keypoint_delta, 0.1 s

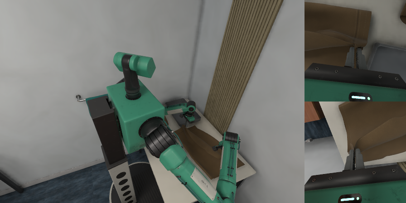R 470 917 549, 14 99 1, -35 4 94, 3. L 280 977 905, -8 100 -4, -36 1 93, 7. Base. Camera 1080, -2 62 79, 100 2 0

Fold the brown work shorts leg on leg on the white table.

R526520509486501499489500491 L518511507486498489483498497 B500500500
